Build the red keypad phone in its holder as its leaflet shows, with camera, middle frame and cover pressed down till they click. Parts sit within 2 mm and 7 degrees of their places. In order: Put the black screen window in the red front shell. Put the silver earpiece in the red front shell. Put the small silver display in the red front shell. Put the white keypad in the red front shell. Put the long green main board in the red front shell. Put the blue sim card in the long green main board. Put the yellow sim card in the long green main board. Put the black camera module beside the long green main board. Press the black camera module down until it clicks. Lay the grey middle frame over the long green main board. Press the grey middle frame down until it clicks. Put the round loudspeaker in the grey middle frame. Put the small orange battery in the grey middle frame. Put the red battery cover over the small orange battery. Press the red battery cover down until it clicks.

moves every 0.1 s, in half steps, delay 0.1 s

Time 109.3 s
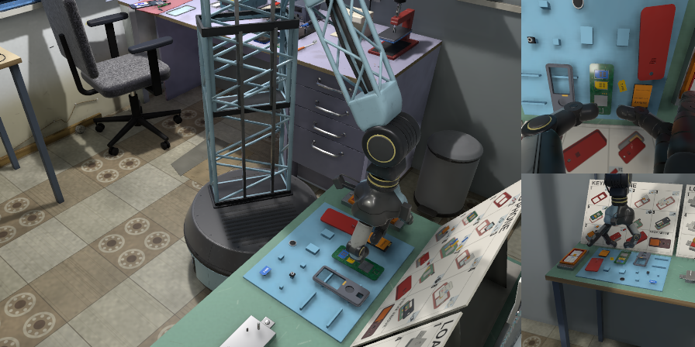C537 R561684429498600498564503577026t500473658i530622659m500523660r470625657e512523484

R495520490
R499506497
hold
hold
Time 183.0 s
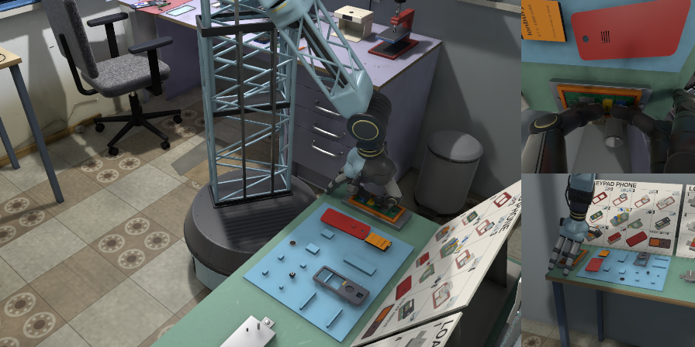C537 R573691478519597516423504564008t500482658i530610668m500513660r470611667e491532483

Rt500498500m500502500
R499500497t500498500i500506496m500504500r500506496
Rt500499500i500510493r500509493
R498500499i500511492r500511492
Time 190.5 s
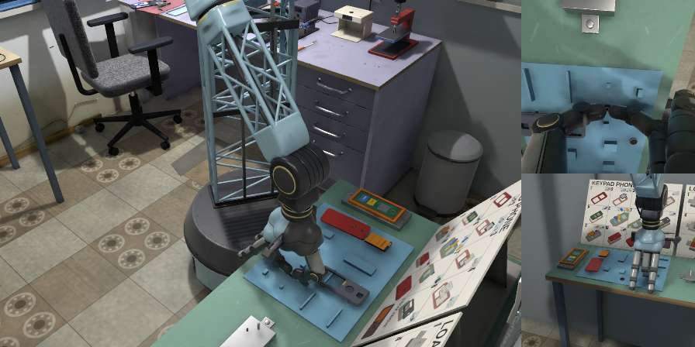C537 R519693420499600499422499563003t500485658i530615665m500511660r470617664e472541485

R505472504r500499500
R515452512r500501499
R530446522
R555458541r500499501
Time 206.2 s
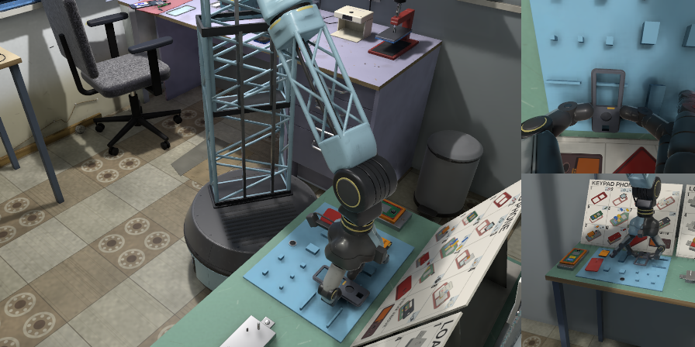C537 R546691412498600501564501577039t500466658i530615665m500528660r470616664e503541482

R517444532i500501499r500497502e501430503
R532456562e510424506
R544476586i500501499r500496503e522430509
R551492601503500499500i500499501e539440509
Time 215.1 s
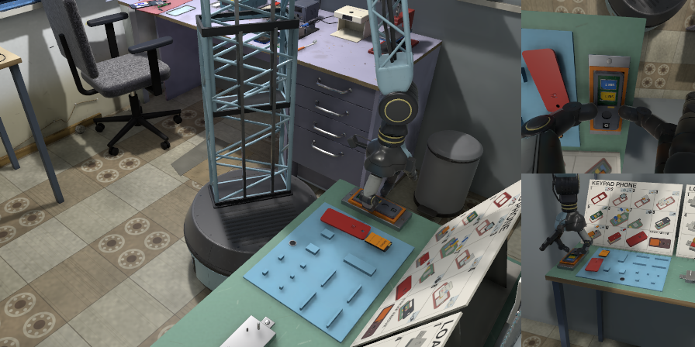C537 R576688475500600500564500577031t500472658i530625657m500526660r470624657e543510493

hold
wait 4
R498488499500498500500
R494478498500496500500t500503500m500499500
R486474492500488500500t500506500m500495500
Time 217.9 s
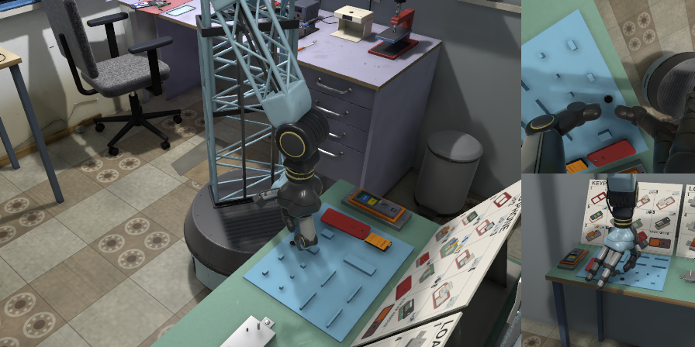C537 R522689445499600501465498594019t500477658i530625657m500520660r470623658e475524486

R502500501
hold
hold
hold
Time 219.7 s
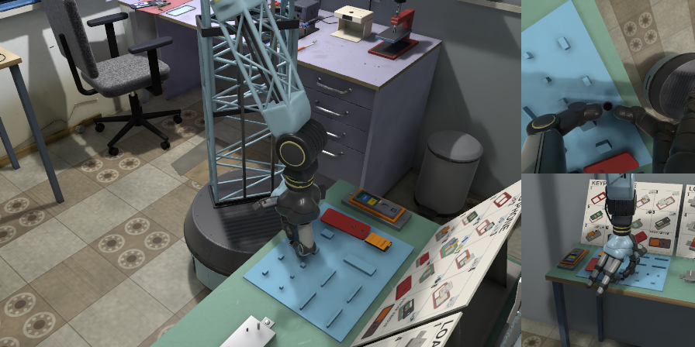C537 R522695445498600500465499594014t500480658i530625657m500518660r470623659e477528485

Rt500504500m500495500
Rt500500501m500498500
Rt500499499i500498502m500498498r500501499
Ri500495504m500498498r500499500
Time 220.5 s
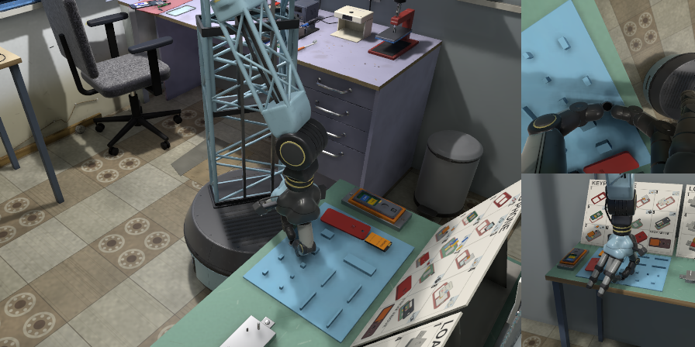C537 R522695445498600500465499594010t500481658i530619662m500515660r470619662e477528485

Rr500497502
R500498500r500496503
R500488500e506486500
R500476500
R503466499
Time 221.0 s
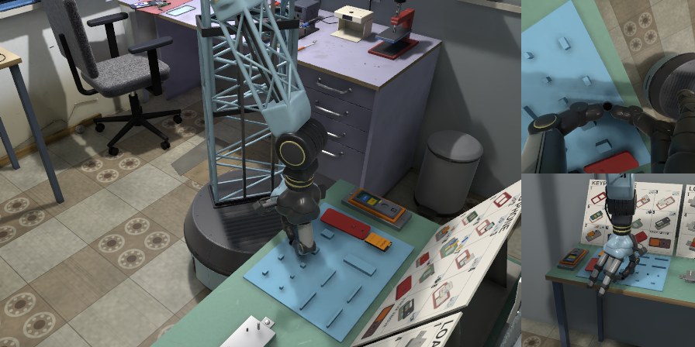C537 R522695445498600500465499594010t500481658i530616664m500515660r470616664e477527485

R506462502
R518450509
R535440516501496498500
R562454528504486495500
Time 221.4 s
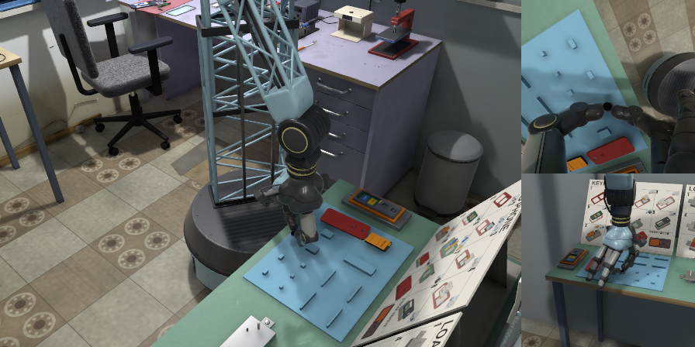C537 R524684446499600500465500594010t500481658i530616664m500515660r470616664e478516487

R582478538507476492500
R593494542507472492500
R595498543505472491500
R596500546506474490500
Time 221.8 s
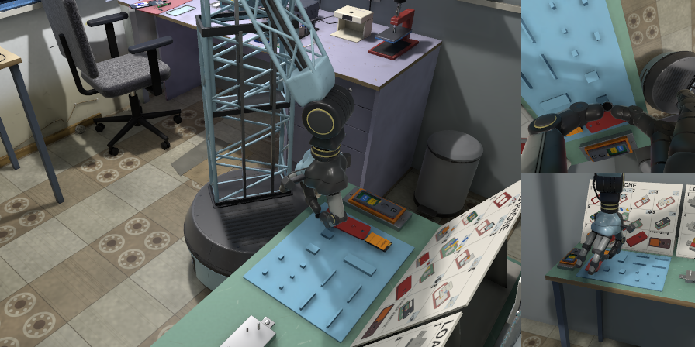C537 R539680453502600503452498588010t500481658i530616664m500515660r470616664e481516486

R594500545506474490500
R593500542506474490500
R595500543508472490500
R589504541508474490500
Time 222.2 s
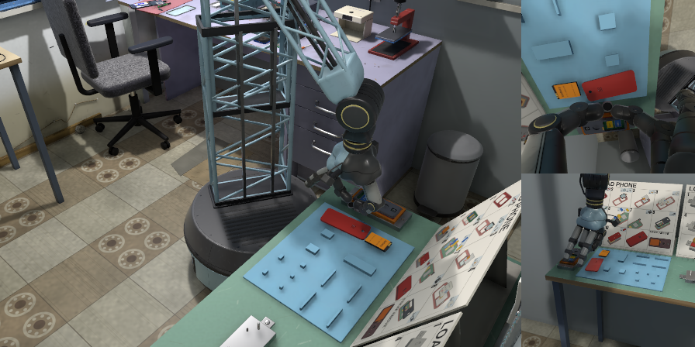C537 R559680463508599509436499576010t500481658i530616664m500515660r470616664e487520484

R581508536505476491500
R564520529503484493500
R543528521502492494500
R527534515
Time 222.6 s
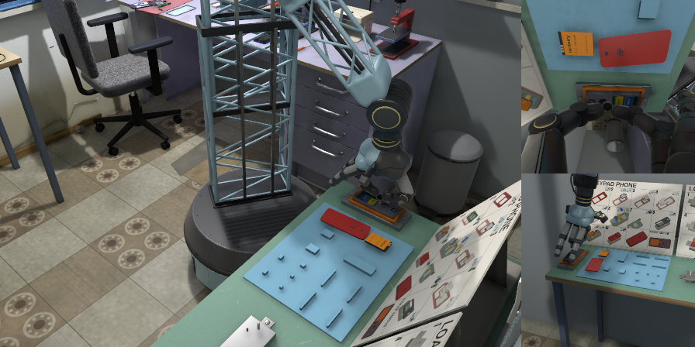C537 R576682471511598514424499565010t500481658i530616664m500515660r470616664e493528483

R514530508
R507518503
hold
hold
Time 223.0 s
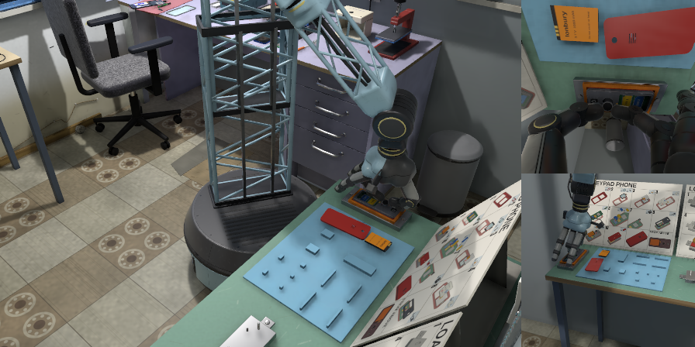C537 R580688473512598515423500564010t500481658i530616664m500515660r470616664e496534482

hold
hold
hold
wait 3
R499506502
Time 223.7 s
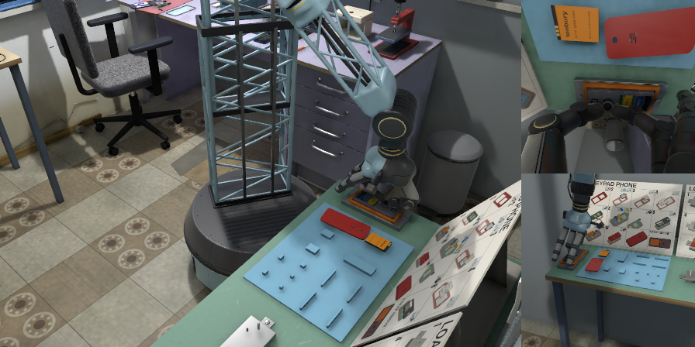C537 R580688473513598515423500564010t500481658i530616664m500515660r470616664e496534482

R499510502499500502500
R499510502
R502506501
R500504500
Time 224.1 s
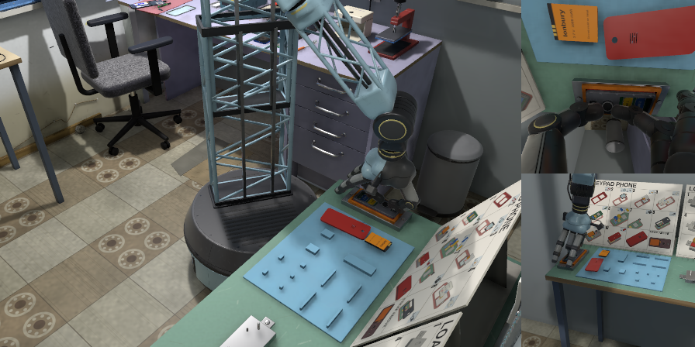C537 R580690473512598515423500564010t500481658i530616664m500515660r470616664e498535482

R498502499
R498502499
R498500499
R498500499497500503500
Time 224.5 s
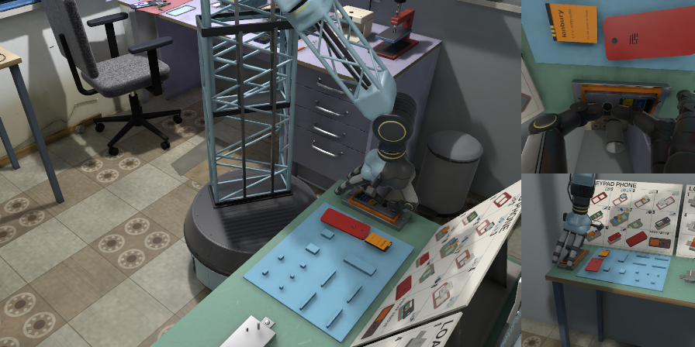C537 R580690473512598515423500564010t500481658i530616664m500515660r470616664e498535482

R498502499493500506500
R501502503487500512500
R501502503483500515500e590450507
R502504501484500513500
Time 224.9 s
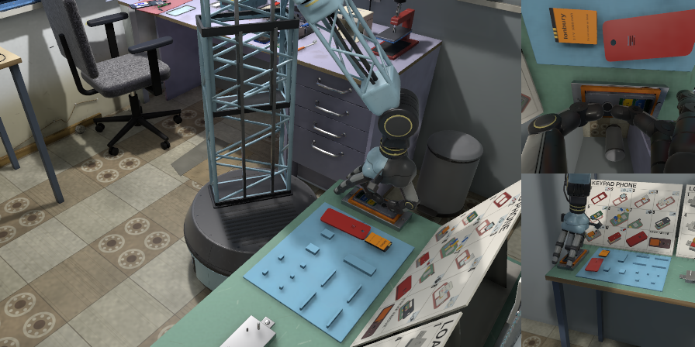C537 R580690473505600507423499564010t500481658i530616664m500515660r470616664e509528483

R502502501488500508500
R499502502494500504500
hold
hold
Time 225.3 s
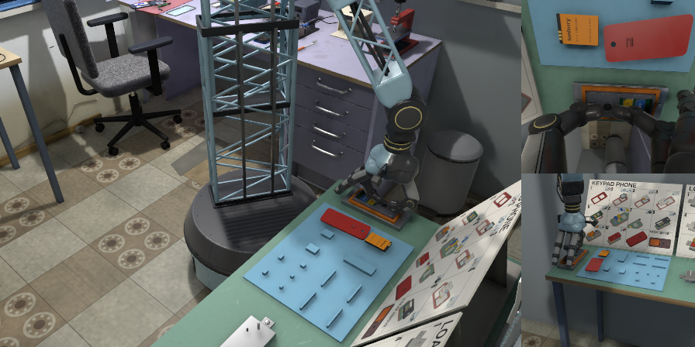C537 R580690473501600501423500564010t500481658i530616664m500515660r470616664e516524484

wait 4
Rt500501500m500498500
Rt500499500m500499500
Rm500501500
Rt500499500
Rt500498500m500502500
Rm500503500
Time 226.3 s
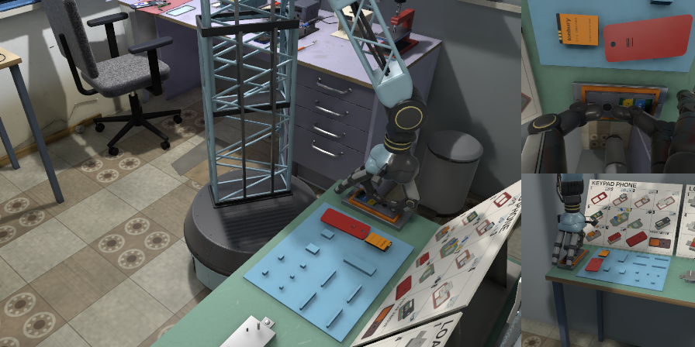C537 R580690473501600501423500564011t500481657i530616664m500515660r470616664e517524484

Rt500496500m500505500
Rt500495501m500505501
Rm500504501
Rm500503501
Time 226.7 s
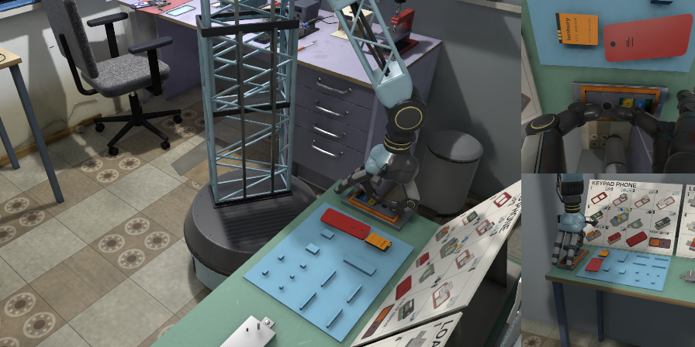C537 R580690473501600501423500564016t500478657i530616664m500518659r470616664e517524484

Rt500497501
hold
Rm500502501
Rt500499501
Rt500501501i500509493r500509493
Rt500502500i500507495m500499500r500507494
Ri500502498r500502498
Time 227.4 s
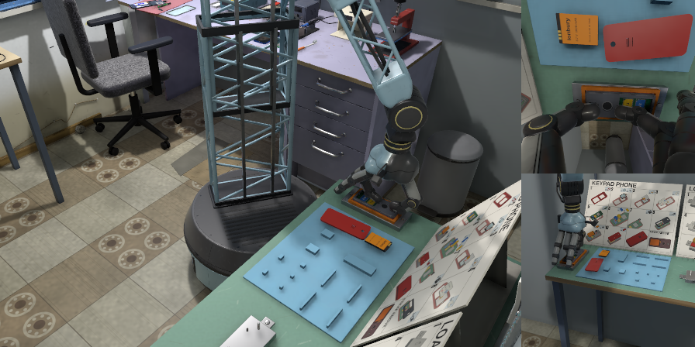C537 R580690473501600501423500564021t500476658i530617663m500520660r470617663e517524484

R498500499i500498502r500499501
R498498499t500500501i500499500m500501500r500501500
R500492500t500499500i500504497m500502500r500503497
R500486500i500503497m500503500r500503497
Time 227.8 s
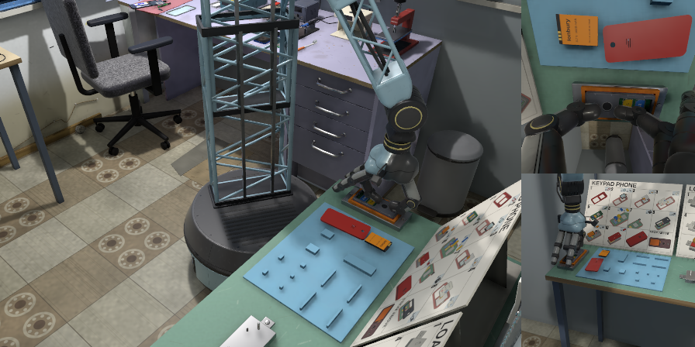C537 R580690472501600501423500564019t500477658i530621661m500520660r470622659e516524484

R500486500r500504496
R500492500t500499500i500505496r500505496
hold
hold
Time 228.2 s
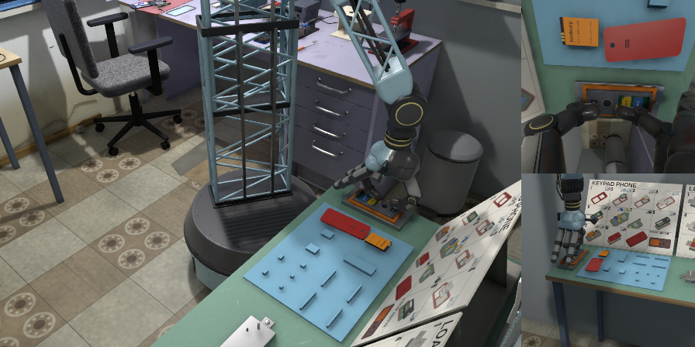C537 R580688473501600501423500564022t500476658i530622660m500522660r470622660e516522484

Ri500501499
hold
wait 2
R499488497499498502500
R498476495499494502500t500498500m500502500
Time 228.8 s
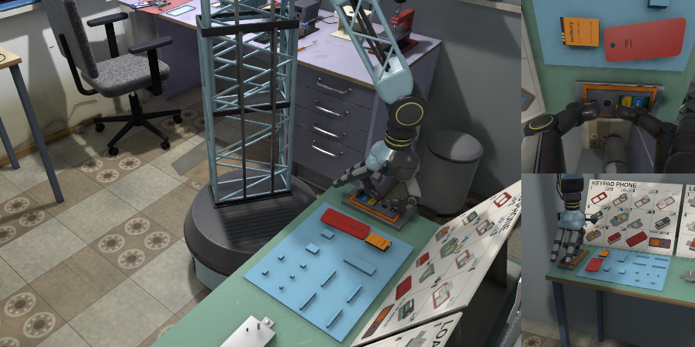C537 R580687472501600501423500564023t500476658i530625657m500522660r470625657e516522484

R494468483497484501500t500494500m500505500
R491472473497474501500
R492482471500468500500t500496500
R493492478500464500500
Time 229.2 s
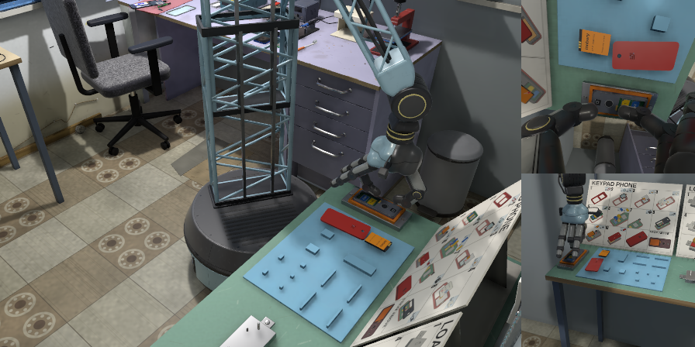C537 R578682468500600500413500550032t500471658i530625657m500527660r470625657e512519484

R494498483500462500500
R494498483500462500500
R493500480500462500500
R493500478500462500500
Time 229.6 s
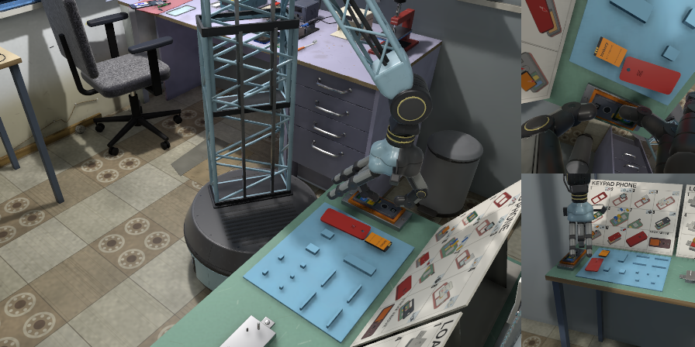C537 R577681464499600500403499523033t500471658i530625657m500527660r470625657e507522483

R493500478500462500500
R492500477499464497500
R490500477499464497500
R492500477500462500500
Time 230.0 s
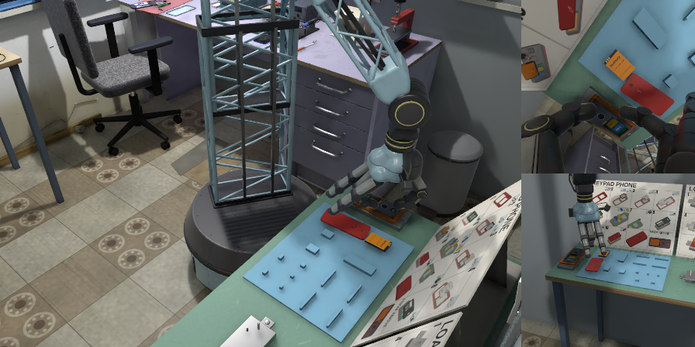C537 R575681460500600500400500499033t500471658i530625657m500527660r470625657e504524483

R492500476500462500500
R494500476500462500500
R492500477500462500500
R492500477500462500500
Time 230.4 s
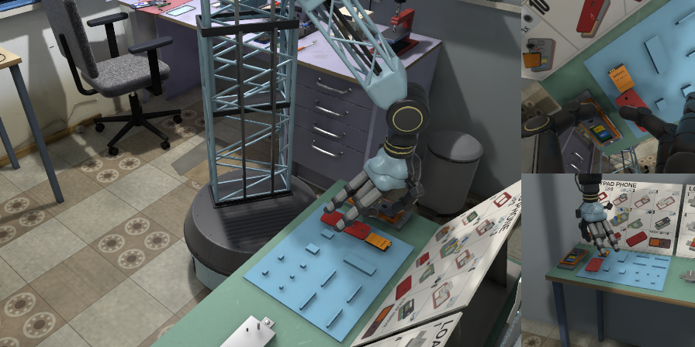C537 R574681454500600501405500467033t500471658i530625657m500527660r470625657e499528482

R492500477498464499500
R493502480498464499500
R495504481500462500500
R495508481500462500500
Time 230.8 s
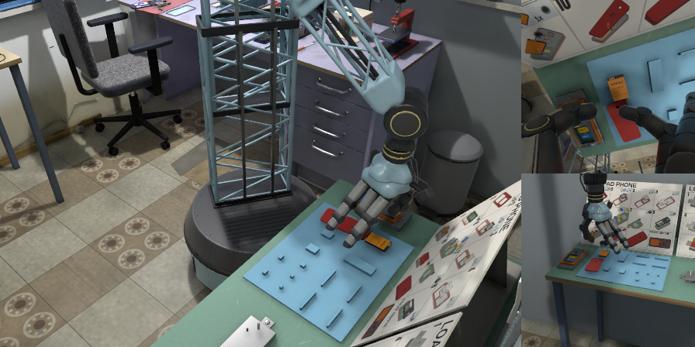C537 R572681450500600500416500446033t500471658i530625657m500527660r470625657e497530482

R492518477500464500500
R489524472499468502500
R492528476499476502500
R498524484499484502500
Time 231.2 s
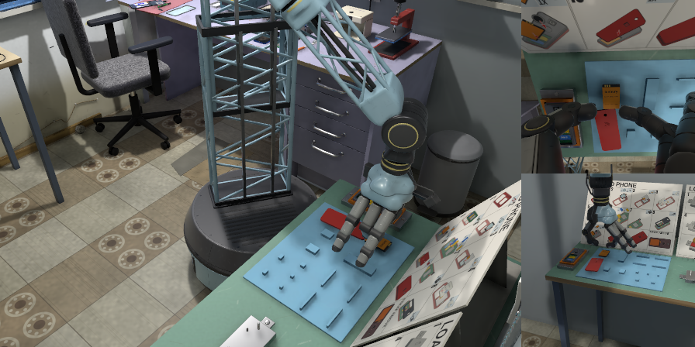C537 R570685445499600500433499426033t500471658i530625657m500527660r470625657e496536482

R498514495
R498504499
R500500500498500499500
hold
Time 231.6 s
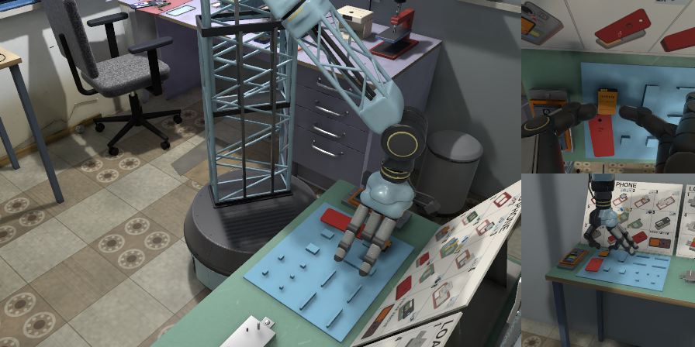C537 R570688444498600500436499423033t500471658i530625657m500527660r470625657e496540482

hold
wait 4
R498512499499500497500
R498522499
R498524499499500497500
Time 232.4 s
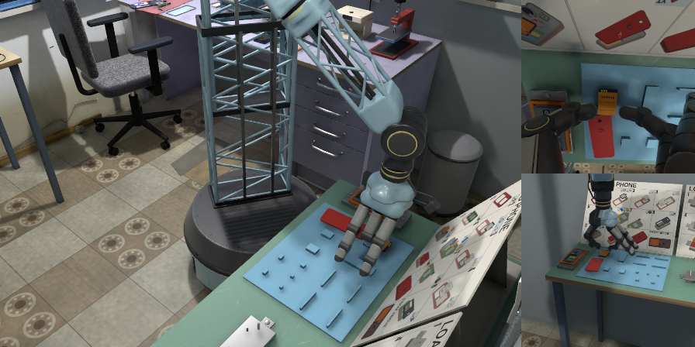C537 R570689444499600499436499423033t500471658i530625657m500527660r470625657e496540482

R500518500
hold
R500504500
hold
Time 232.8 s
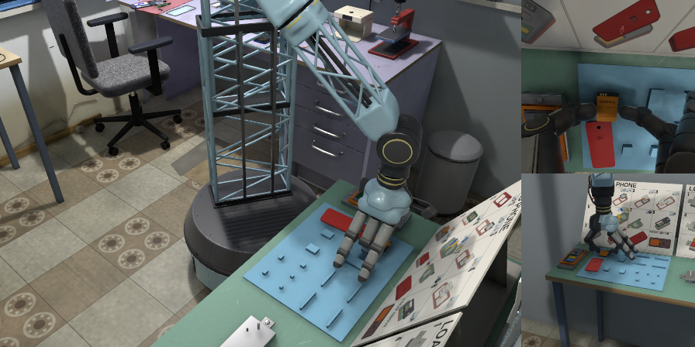C537 R570693444500600499436499423033t500471658i530625657m500527660r470625657e496543482

Rt500504500m500499500
Rt500507500m500495500
hold
Rm500495500
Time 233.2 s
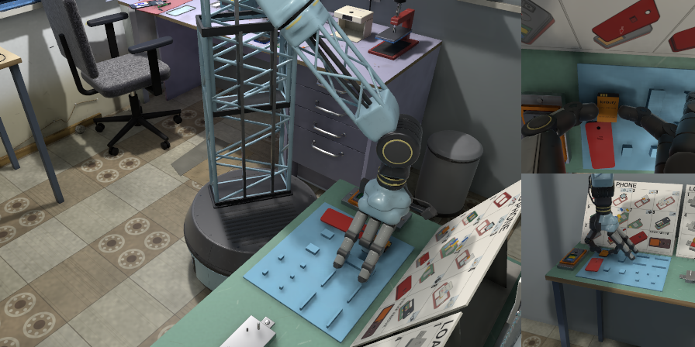C537 R570693443500600499436499423027t500474658i530625657m500525660r470625657e496543482

Rt500498500m500499500
Rt500499499i500496503m500497498r500497503
Ri500494505r500494505
Rt500501499i500493506m500497499r500494505
Ri500493506r500495504
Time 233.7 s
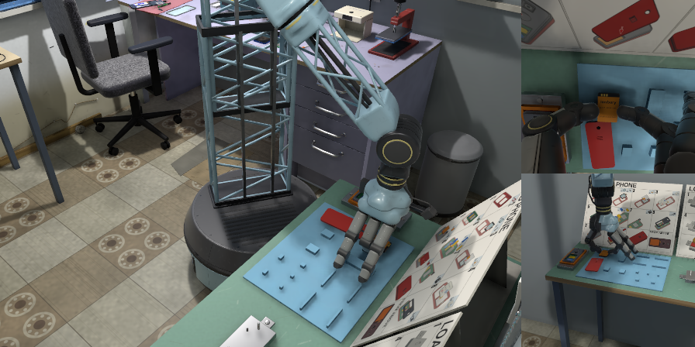C537 R570693443500600499436499423026t500474658i530621660m500523659r470623659e496543482

Ri500492506r500494504
Ri500495503r500494505
R500498500t500502499r500494504
R499488502i500498501r500495503
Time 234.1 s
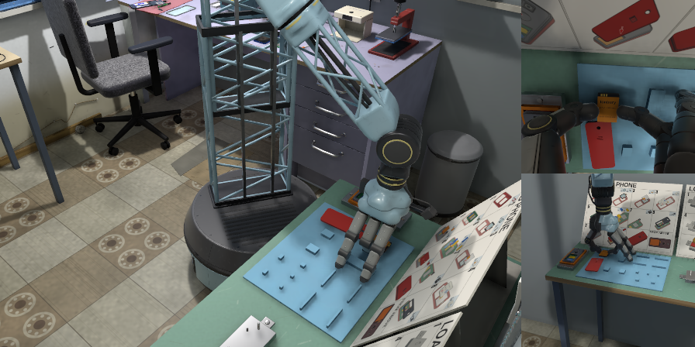C537 R570693443500600499436499423026t500474658i530612666m500523660r470615665e496543482

R499474502r500499501
R499458508r500499501
R501446520
R502446544501500503500i500499501r500501499
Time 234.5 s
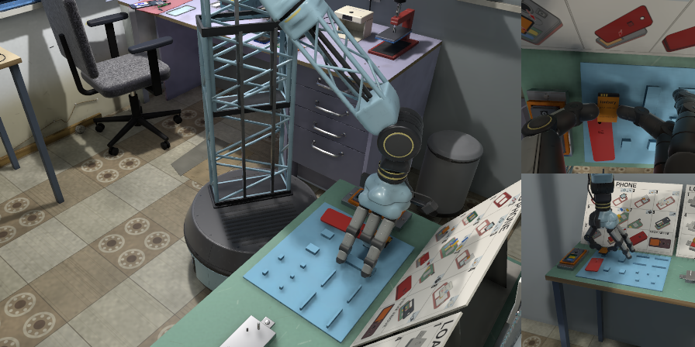C537 R570687445500600498436499423026t500474658i530611667m500523660r470612667e494536482

R503456570504500506500r500501499
R504476589505498510500
R504492596504498512500r500498501
R502504593505500510500
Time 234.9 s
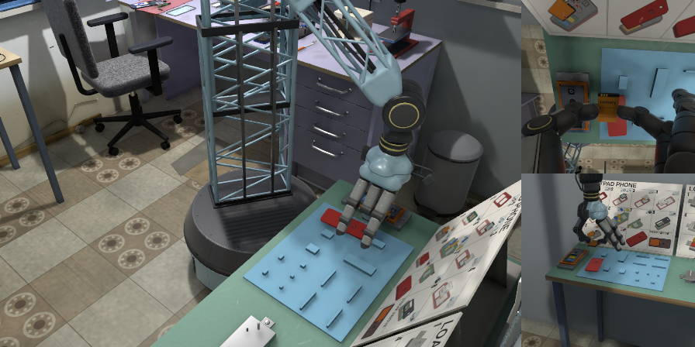C537 R570679457496600500437497423026t500474658i530611668m500523660r470612667e496527483

R502510584505500510500
R501520563503500508500
R502530544
R500534528504500501500
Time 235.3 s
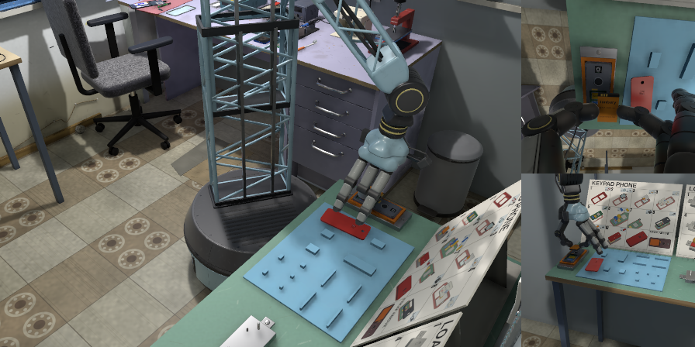C537 R571681474490599501437494423026t500474658i530610668m500523660r470610668e503524483

R500528517
R501518509
hold
hold
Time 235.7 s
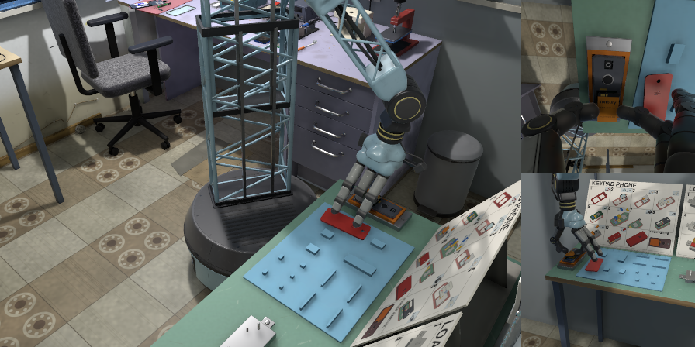C537 R571687479489599503437495423026t500474658i530610668m500523660r470610668e505529482

hold
hold
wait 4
R499504502499500502500
R497508501499500504500
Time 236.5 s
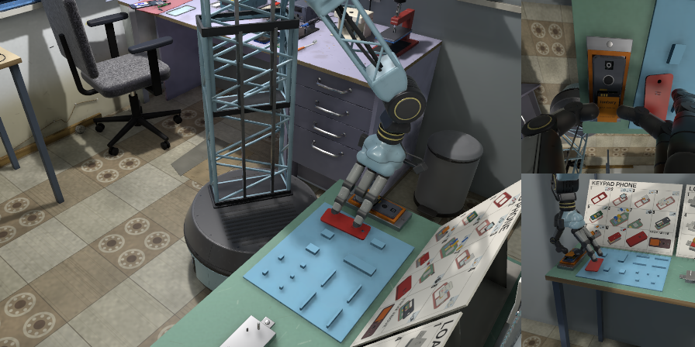C537 R571687479489599503437495423026t500474658i530610668m500523660r470610668e506529483

R499508502
R500506500
hold
R503502499
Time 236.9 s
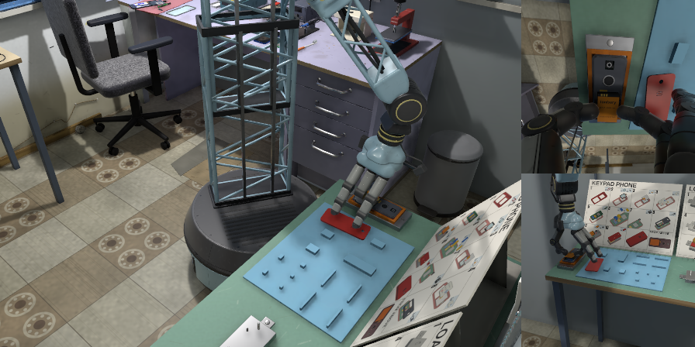C537 R571689479487599502437494423026t500474658i530610668m500523660r470610668e507530482

R504500500
R504500501501500498500
R502502501498500493500
R500504500496500488500
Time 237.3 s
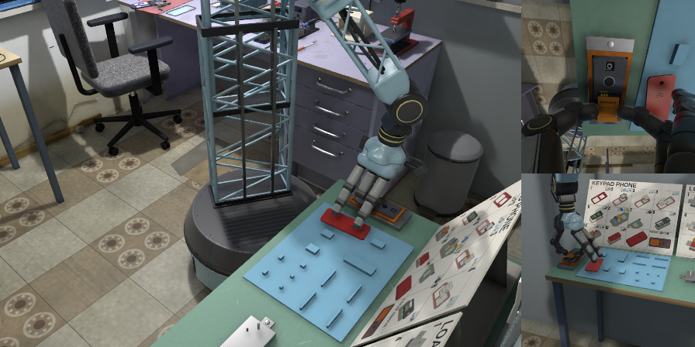C537 R571689479488599502437494423026t500474658i530610668m500523660r470610668e507530482

R497502501494500487500
R497502501495500490500
R499502502497500492500
R500500500
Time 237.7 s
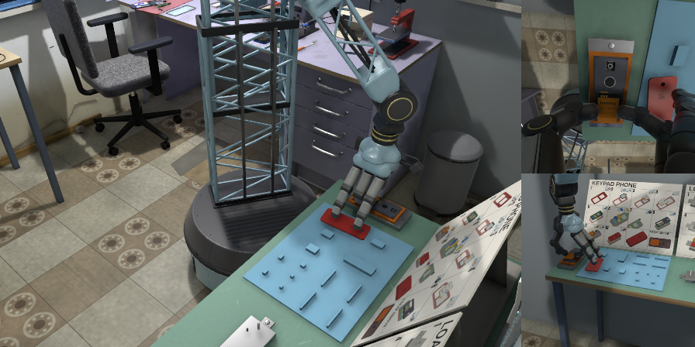C537 R571690479496600499437497423026t500474658i530610668m500523660r470610668e503529482

hold
hold
hold
R498502499
hold
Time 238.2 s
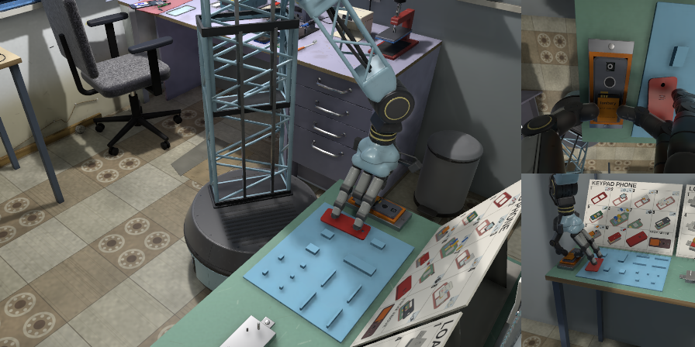C537 R571690479497600499437497423026t500474658i530610668m500523660r470610668e502529482

R500502500
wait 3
Rt500501500m500498499
Rt500501500m500499500
Rt500499500m500501500
hold
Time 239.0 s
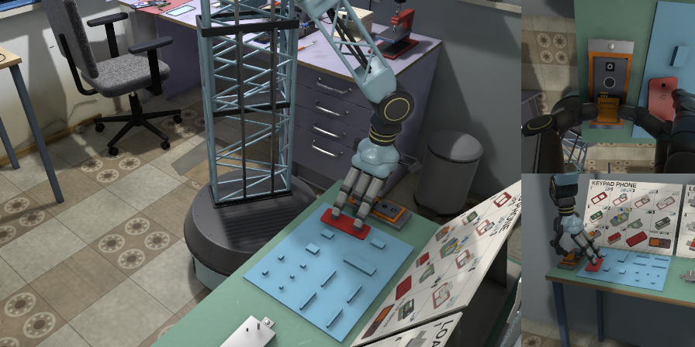C537 R571690479497600499437497423026t500474658i530610668m500523660r470610668e502529482

Rt500498500m500502500
Rt500496500i500505496m500504500r500505496
Ri500510493m500504500r500510493
hold
